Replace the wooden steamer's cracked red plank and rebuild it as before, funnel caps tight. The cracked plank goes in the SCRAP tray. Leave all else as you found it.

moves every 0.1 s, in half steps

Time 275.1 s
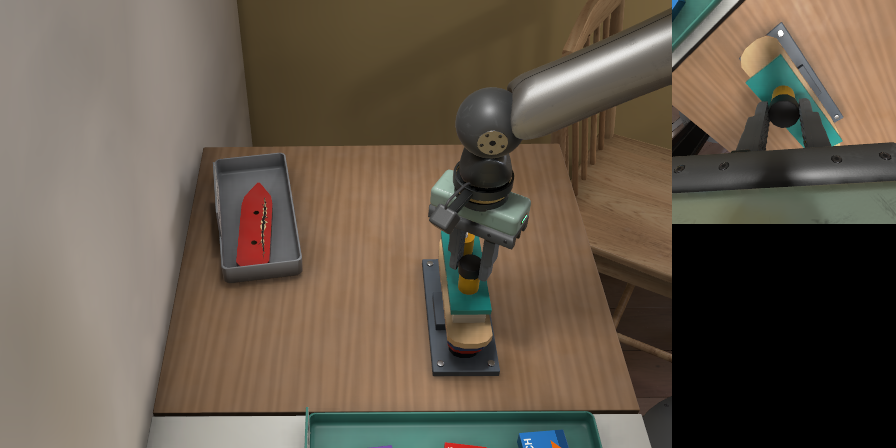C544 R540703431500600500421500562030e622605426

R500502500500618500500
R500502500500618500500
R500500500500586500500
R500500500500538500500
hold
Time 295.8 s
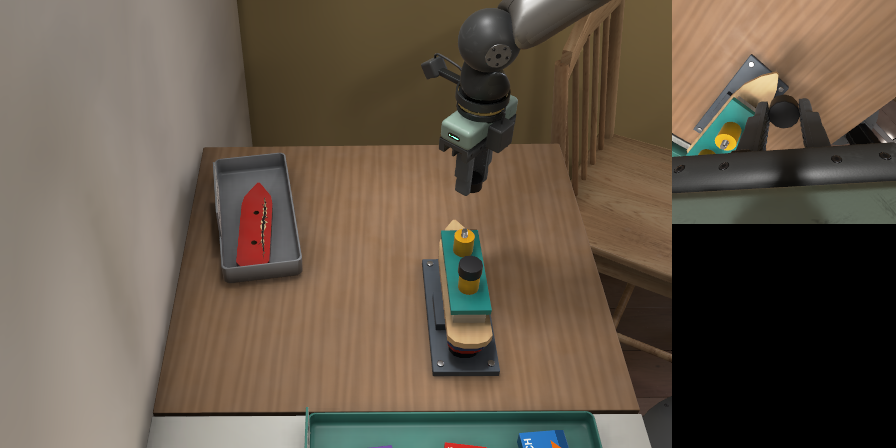C544 R545700468500600500561500579030e626603479

R485478427500406500500
R487480429500408500500
R487490434500416500500
R489502444500428500500
R492516462499452502500
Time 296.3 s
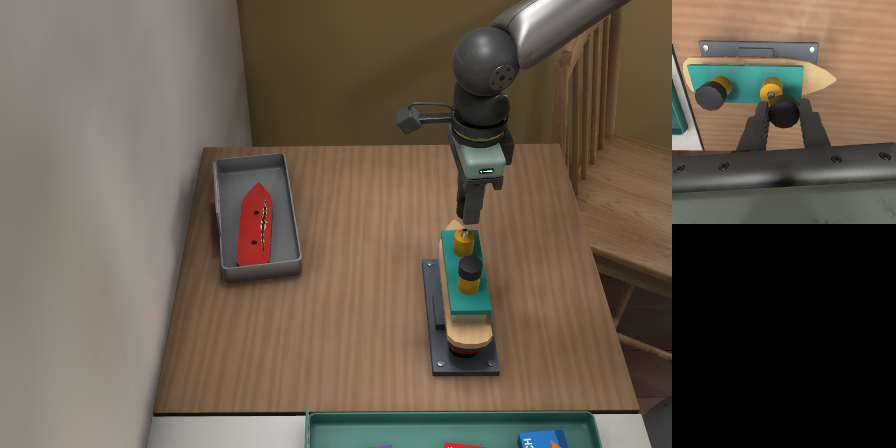C544 R541697450500600501484500599030e621607479

R496528483497478500500
R498528496498492499500
R498522499500500500500
R500512500502514501500
R502504501500532500500
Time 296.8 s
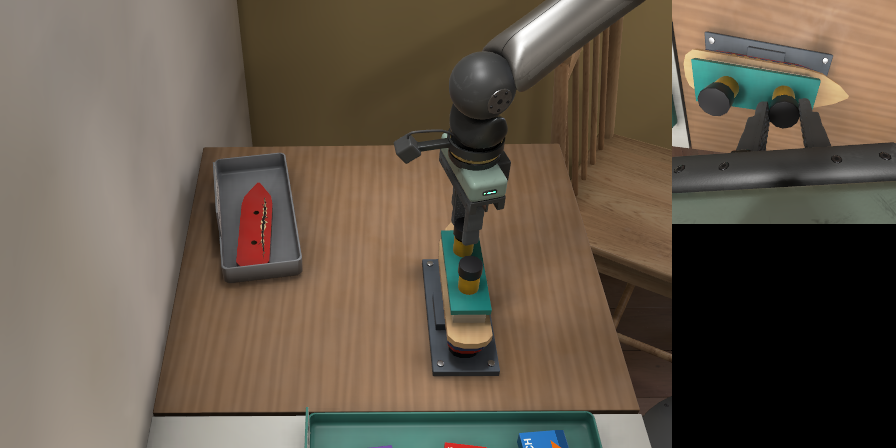C544 R540702448500600500477500597030e618609479

R502502501500568500500
R502502501500600500500
R500502500500614500500
R500502500500616500500
R500502500500616500500
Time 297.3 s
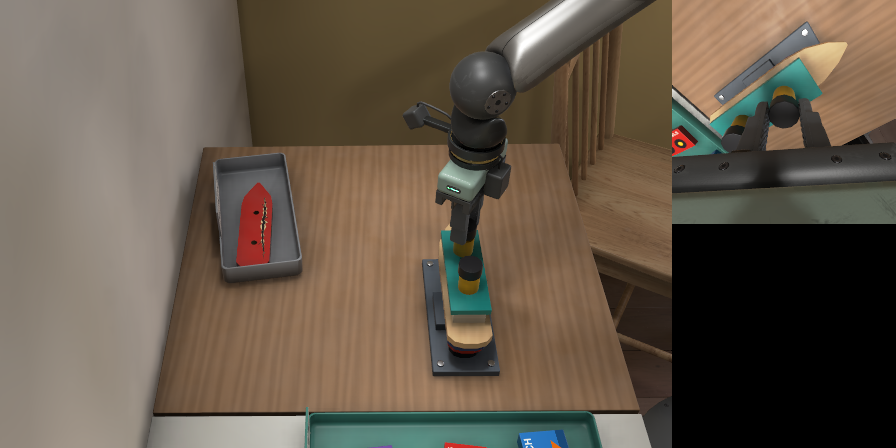C544 R540702448500600500561500579030e619606471

R500504500500616500500
R500504500500616500500
R500504500500616500500
R500502500500616500500
R500502500500616500500
